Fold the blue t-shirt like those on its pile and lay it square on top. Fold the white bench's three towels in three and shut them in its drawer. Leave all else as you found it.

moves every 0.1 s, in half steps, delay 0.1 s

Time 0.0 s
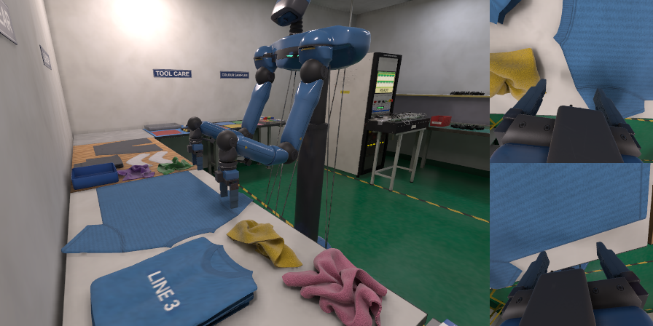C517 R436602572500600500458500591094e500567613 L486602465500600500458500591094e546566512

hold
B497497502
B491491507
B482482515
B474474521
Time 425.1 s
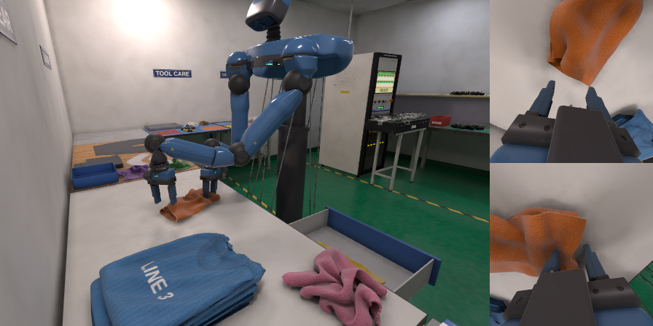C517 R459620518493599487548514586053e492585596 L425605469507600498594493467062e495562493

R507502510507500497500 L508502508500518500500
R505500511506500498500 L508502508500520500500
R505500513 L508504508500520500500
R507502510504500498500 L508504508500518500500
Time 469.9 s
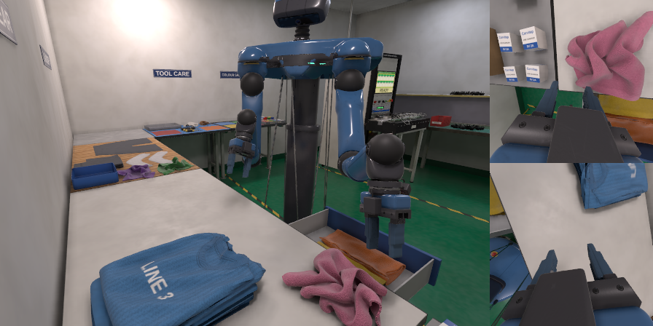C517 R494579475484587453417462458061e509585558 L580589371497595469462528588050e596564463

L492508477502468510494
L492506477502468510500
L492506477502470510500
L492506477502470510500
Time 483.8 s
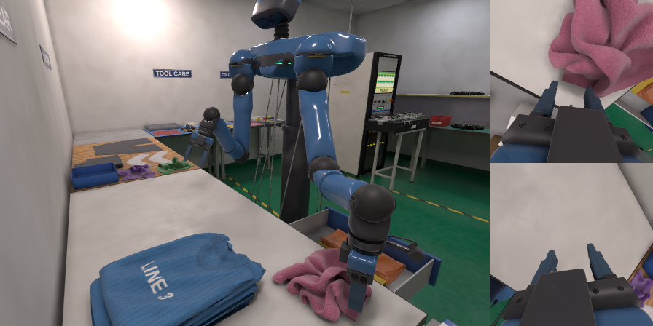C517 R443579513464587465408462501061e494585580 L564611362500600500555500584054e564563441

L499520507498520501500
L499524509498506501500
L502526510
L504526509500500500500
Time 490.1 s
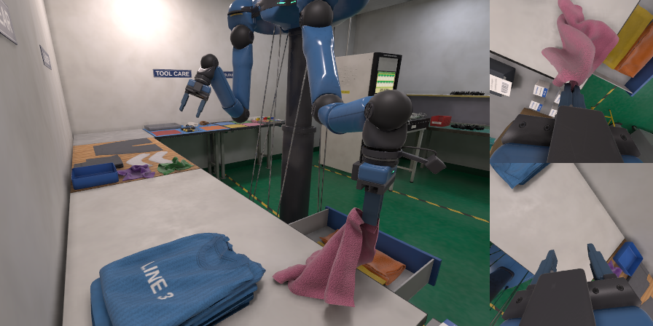C517 R443524513464587465408462501061e494530580 L569567370500600500565500576005e566515450

hold
hold
hold
hold
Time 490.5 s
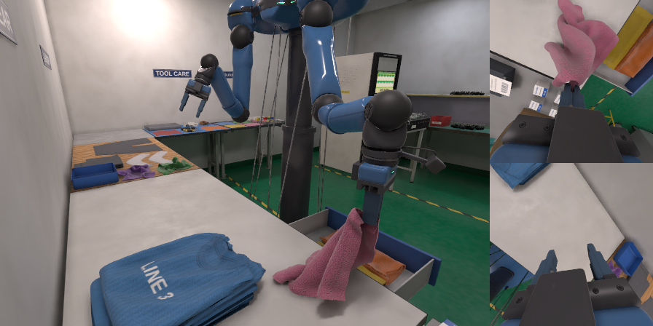C517 R443524513464587465408462501061e494531580 L569567370500600500565500576005e566515450

hold
hold
hold
hold
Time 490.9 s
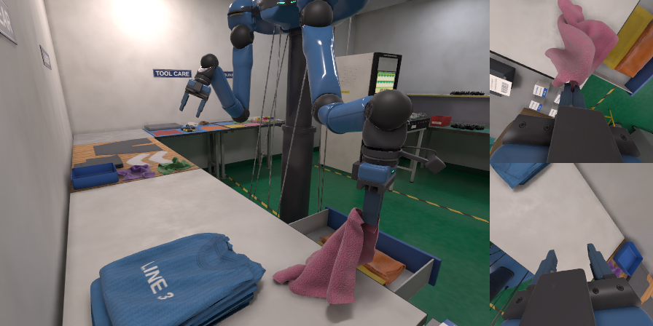C517 R443524513464587465408462501061e494531580 L569567370500600500565500576005e566515450

hold
hold
hold
hold
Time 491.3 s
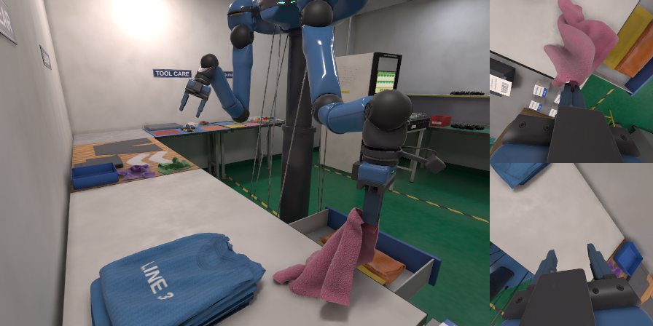C517 R443524513464587465408462501061e494531580 L569567370500600500565500576005e566515450

hold
hold
hold
hold
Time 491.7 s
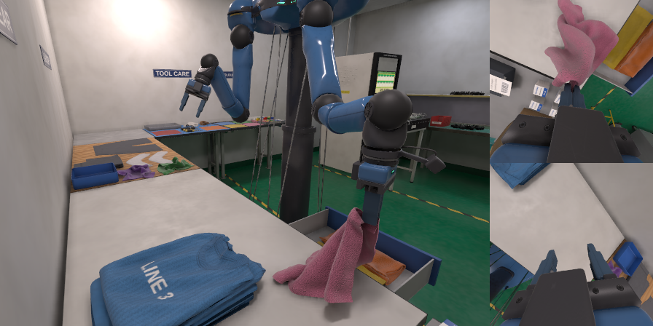C517 R443524513464587465408462501061e494531580 L569567370500600500565500576005e566515450

hold
hold
hold
hold
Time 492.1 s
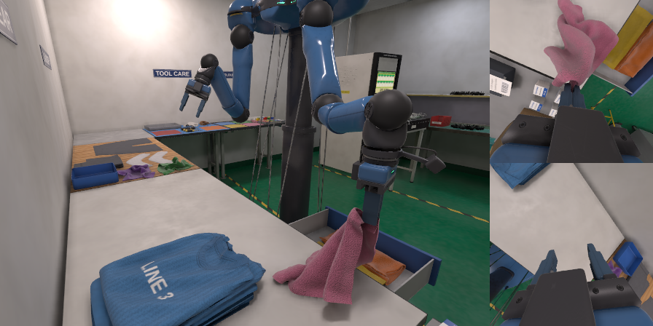C517 R443524513464587465408462501061e494531580 L569567370500600500565500576005e566515450

hold
hold
R492506508502496504500 L496470500491496504500
R484514513502492506503 L492440497479492507500
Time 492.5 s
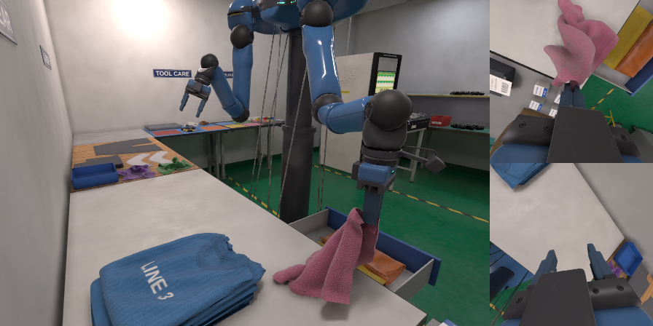C517 R443524513464587465408462501061e494531580 L569567370500600500565500576005e566515450

R481516517503490507500 L490430498473492509500
R481514517503490507500 L490430498473492509500
R481516517503490507500 L490432498476490510500
R480516515503490507503 L488436497476492510500
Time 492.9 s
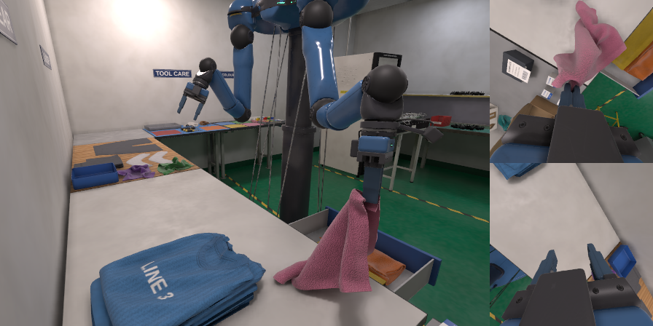C517 R439527516462586465410458493063e497531584 L567553369494598481560518578005e567519456

R481516512503490507500 L488438497474492511500
R481514512503490507500 L488438497474490511500
R482516514503490507500 L488438497473490509500
R481516517504492509503 L486438497473492509500
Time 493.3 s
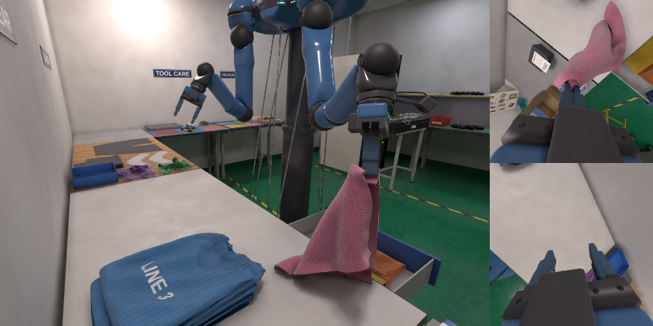C517 R435531519461584464413453485066e500531587 L564539368489592463552537577005e567522461

R480514515504492509500 L485440500476492510500
R480514515503490507500 L486440497476492510500
R482516514503490507500 L484440498476490510500
R482516514503490507500 L485438500477490512500
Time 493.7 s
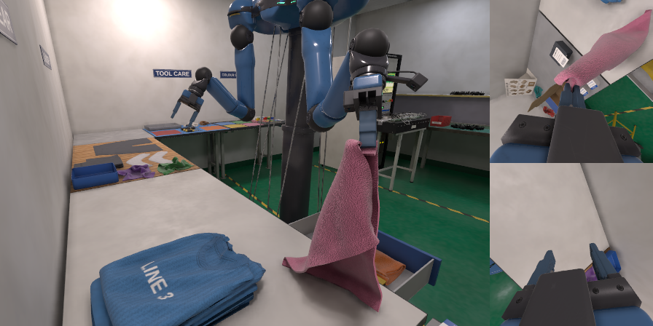C517 R430535523458583463417448477069e503531590 L561525368486582445544555571005e566523465

R480516515503490507500 L484436503478492514500
R480516515503490507504 L482436503478492516500
R482514514503492507500 L480436504478492514500
R482514514503492507505 L479436507478492514500
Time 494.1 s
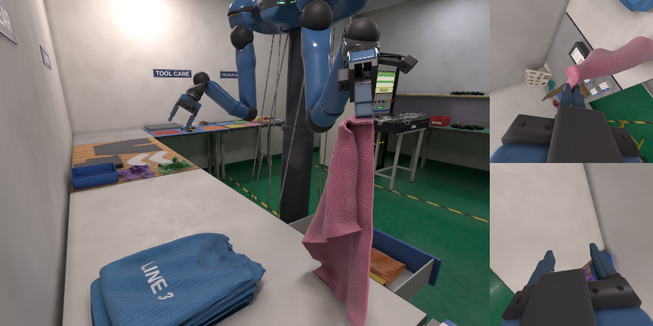C517 R426538526457582462423444470069e506530592 L557511368482570431533570563005e566524467

R482516514503490507500 L477440508478492514500
R480516515503490507500 L477442508476490515500
R480514515503490507500 L476446510478490514500
R480516515503490507503 L474452511478492514500
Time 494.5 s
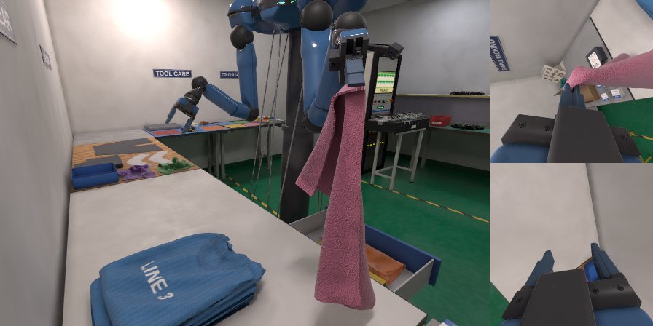C517 R422542529455580460428441463074e508530592 L552498370481555419521583552005e564525470

R482516514503490507500 L470460511478492514500
R482514514503492507500 L471468513479494513500
R482516514503492507500 L467472514482502510500
R482516514504490509503 L459478515490510507500
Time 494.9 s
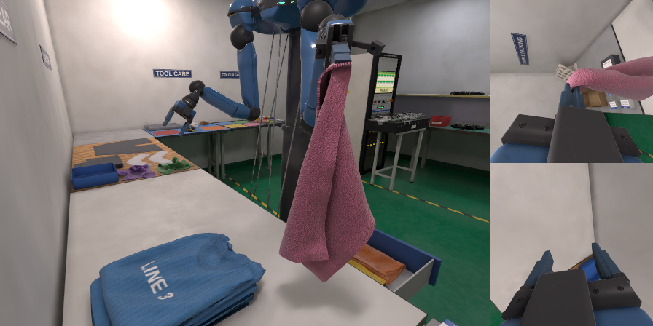C517 R417545532454578459435438456077e509530592 L546488373481540410509592539005e562527475

R482516514503490507500 L453480518493514503500
R482514514503492507500 L446480521493516503500
R489508509502494506500 L441482525491516504500
L436484529491514504500
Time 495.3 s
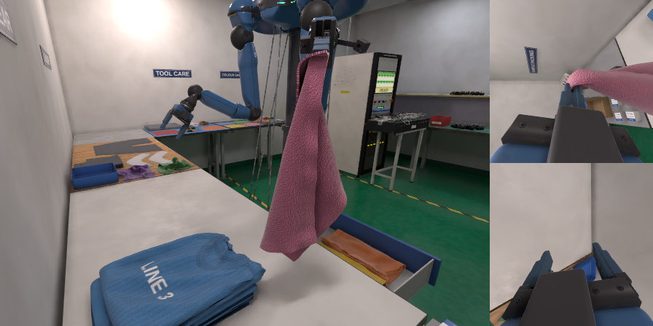C517 R413549535452577458442436450080e511530591 L535484377472533410510594532005e561528478

L433484533493514503500
L431484536493516503500
L429486537491516504500
L429488539491516504500
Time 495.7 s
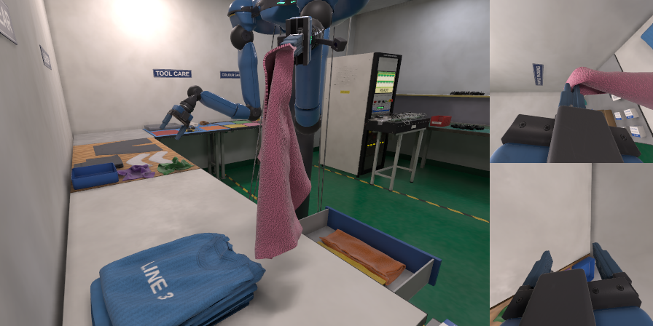C517 R413550536452577457443436449080e511530591 L520481384461528412510596525005e558528481

L433490542493516503500
L434492543493516503500
L437494546493516503500
L440496549493516503500
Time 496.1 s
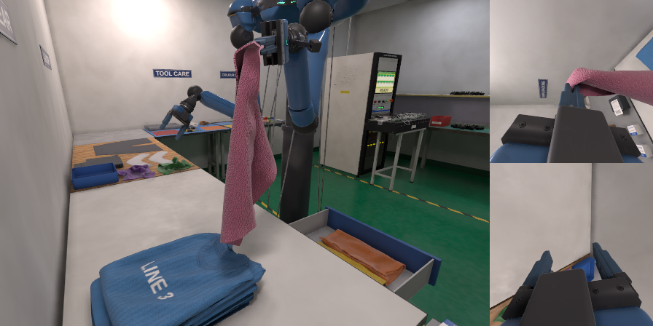C517 R413550536452577457443436449080e511530591 L505479393450522416511598519005e557529486

L441498551494516502500
L443498555496518502500
L442500557498520501500
L441502560500520500500
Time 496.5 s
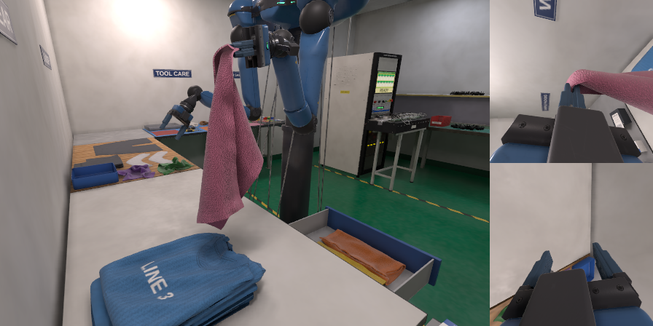C517 R413549536452577457443436449080e511530591 L492478405440518422511598514005e557530491

L440502563500520500500
L439502567500520500500
L439502567498520501500
L441502566498520501500
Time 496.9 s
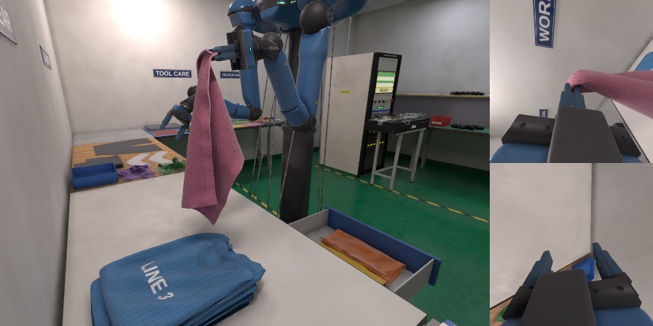C517 R413549536452577457443436449080e511530591 L478479419429518432513598513005e557530494

L445504565500520500500
L449504563500520500500
L453506559500520500500
L459506557500518500500
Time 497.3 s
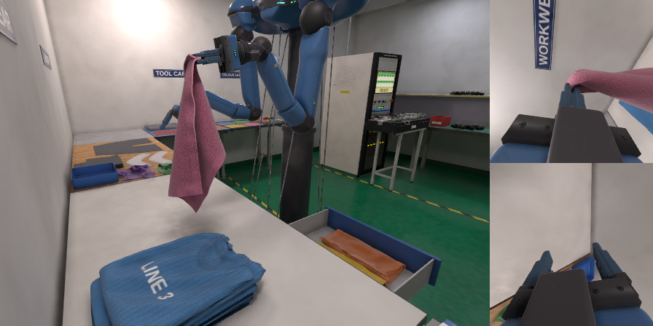C517 R413549536452577457443436449080e511530591 L466480434420518443515598510005e556530496

L464506554501516497500
L467508551502514495500
L471512549501512493500
L474514550501512493500
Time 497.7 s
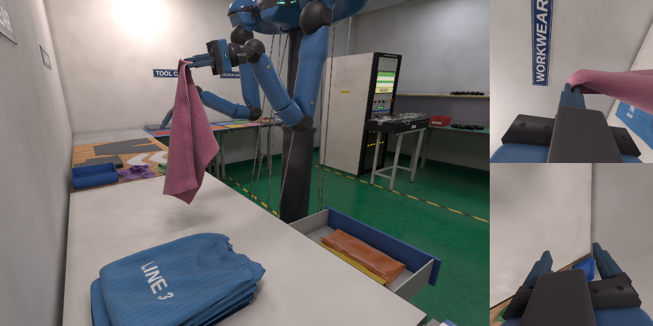C517 R413549536452577457443436449080e511530591 L458481446414520453518598510005e555530496

L475516550503512492500
L479518548503512492500
L483520546503512492500
L485522546504512494500
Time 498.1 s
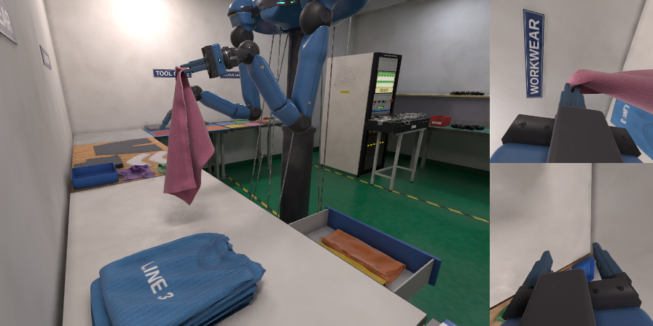C517 R413550536452577457443436449080e511530591 L452485457412526461524597510005e554530497

L486524545504512494500
L490526543503512492500
L495528544503512492500
L497526538501510493500
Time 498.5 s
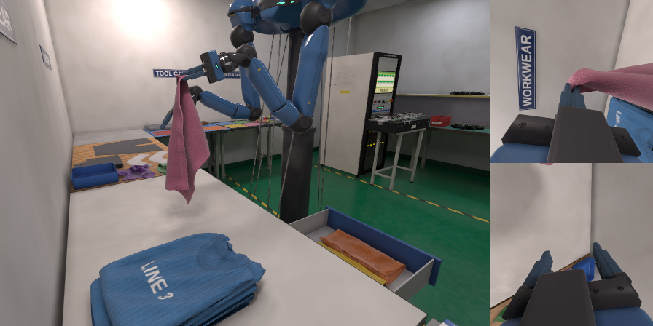C517 R413549536452577457443436449080e511530591 L449491467410531470529595510005e555530499

L499514524500506496500
L501504506
L500500500
hold
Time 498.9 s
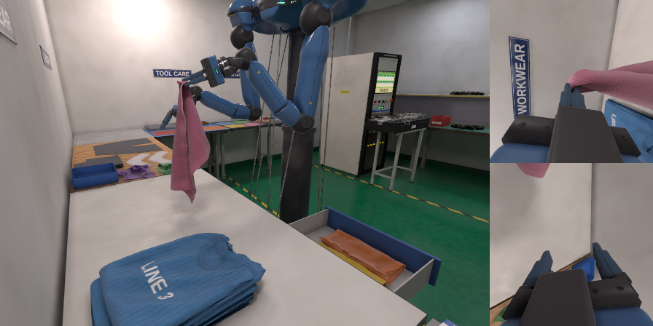C517 R413549536452577457443436449080e511530591 L449494472410534474533594509005e557531499

hold
hold
hold
hold
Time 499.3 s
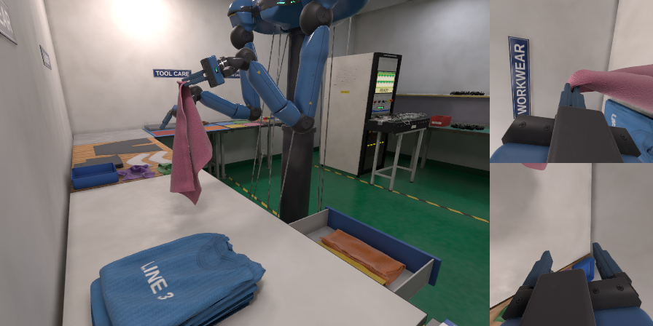C517 R413550536452577457443436449080e511530591 L449494472410534474533594509005e557531499

hold
hold
hold
hold
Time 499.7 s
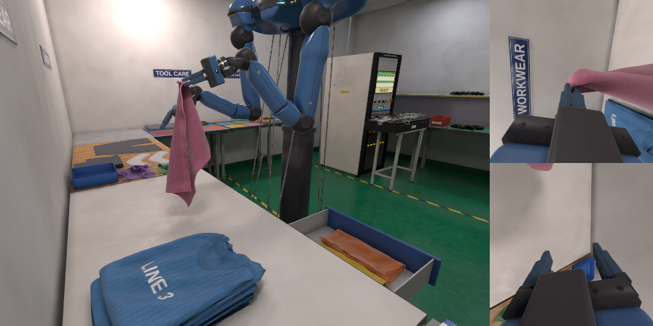C517 R413549536452577457443436449080e511530591 L449494472410534474533594509005e557531499

hold
hold
hold
hold
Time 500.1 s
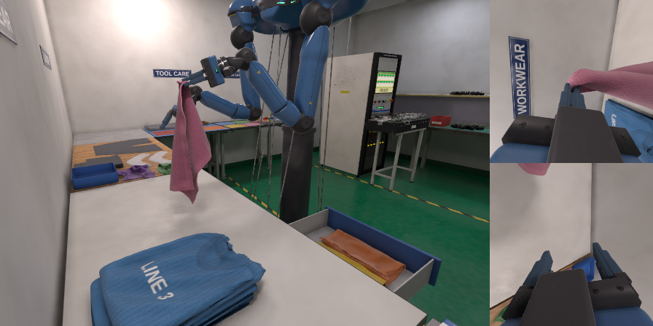C517 R413549536452577457443436449080e511530591 L449494472410534474533594509005e557531499

hold
hold
hold
hold
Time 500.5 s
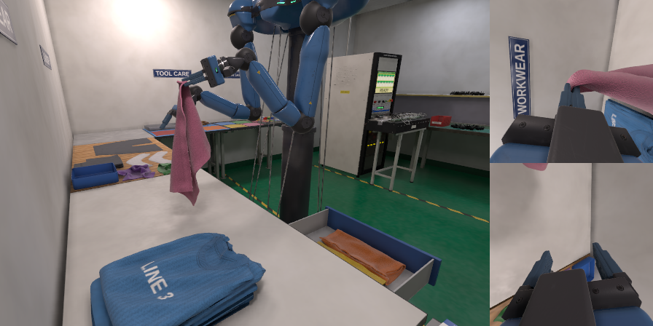C517 R413549536452577457443436449080e511530591 L449494472410534474533594509005e557531499

hold
hold
hold
hold
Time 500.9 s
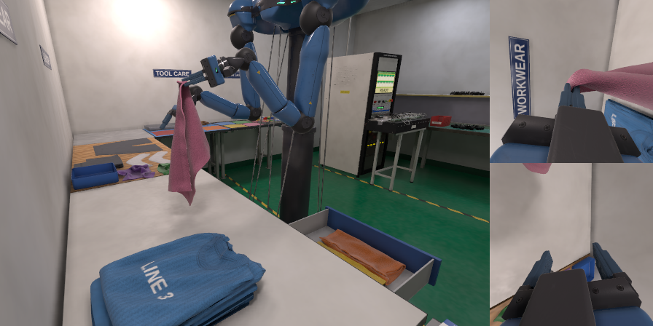C517 R413549536452577457443436449080e511530591 L449494472410534474533594509005e557531499

hold
hold
hold
hold
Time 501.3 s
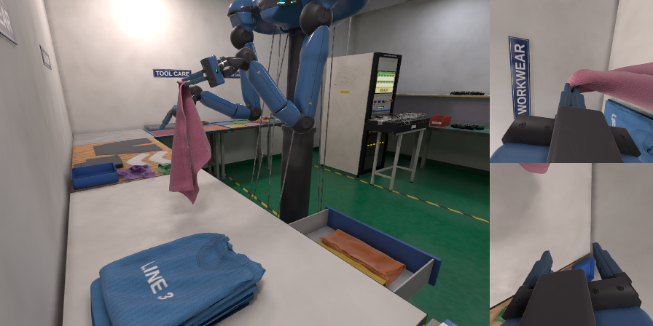C517 R413549536452577457443436449080e511530591 L449494472410534474533594509005e557531499

hold
hold
hold
hold
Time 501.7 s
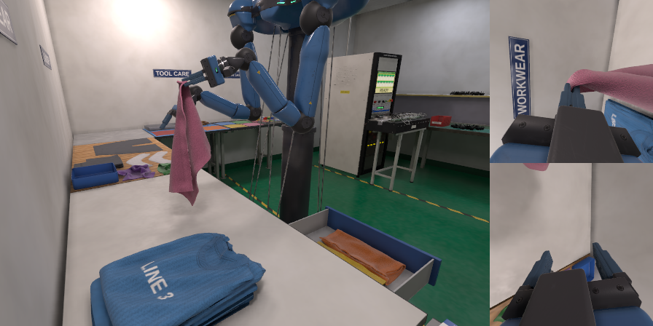C517 R413549536452577457443436449080e511530591 L449494472410534474533594509005e557531499

hold
hold
hold
hold
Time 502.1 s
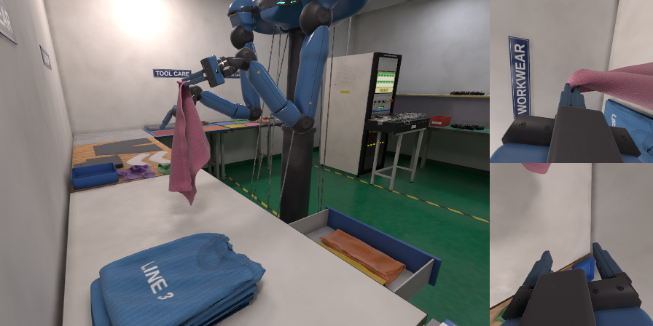C517 R413549536452577457443436449080e511530591 L449494472410534474533594509005e557531499

hold
hold
hold
hold
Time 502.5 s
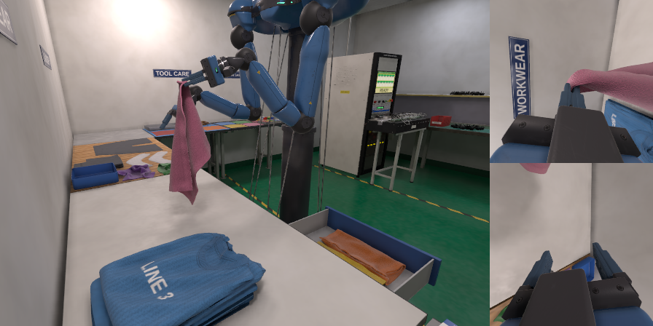C517 R413549536452577457443436449080e511530591 L449494472410534474533594509005e557531499

hold
hold
hold
hold
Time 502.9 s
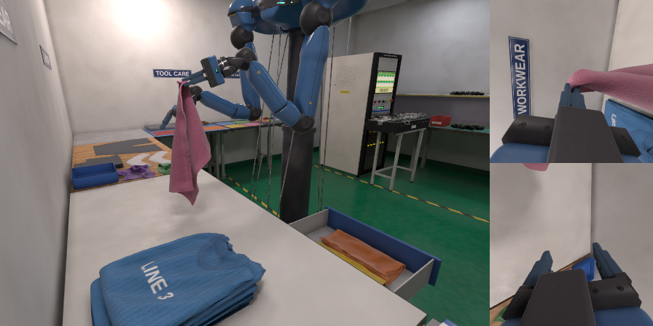C517 R413549536452577457443436449080e511530591 L449494472410534474533594509005e557531499

hold
hold
hold
hold
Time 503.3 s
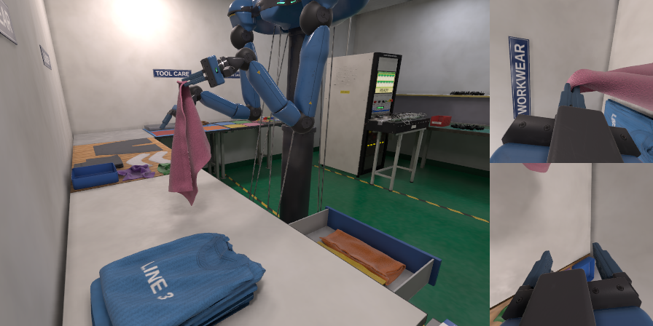C517 R413549536452577457443436449080e511530591 L449494472410534474533594509005e557531499

hold
hold
hold
R507500497493508494500 L494500501510494498500
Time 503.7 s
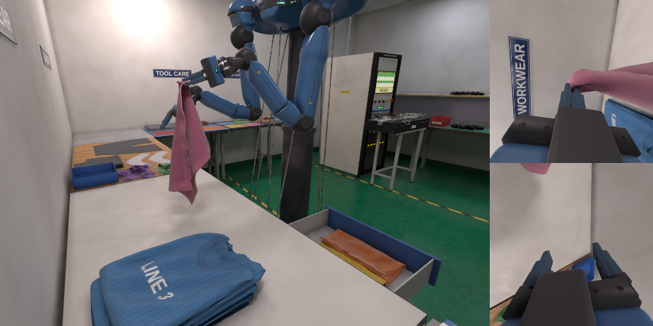C517 R413549536452577457443436449080e511530591 L449494472410534474533594509005e557531499

R514500496486514488500 L485502500523486497500
R516500496483516485500 L482504499527482497500
R515502494481516486500 L482504499527480497500
R517502495482516488500 L483502501527480497500
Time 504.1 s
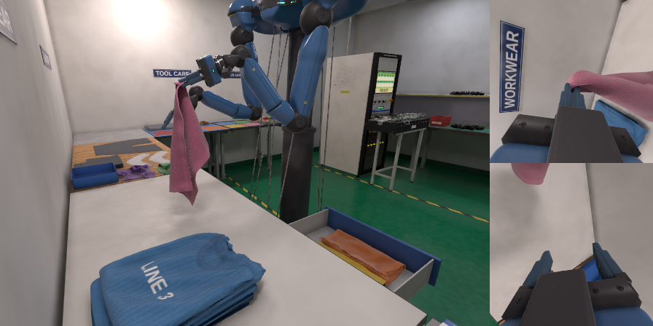C517 R416550535454576454433436462080e512529592 L446495472413540471532591527005e552530499

R517502495484516487500 L483502501525482498500
R517500495484516487500 L483502501525482498500
R517500495483516485500 L482502499527480497500
R517502495483516485500 L482502499527482497500
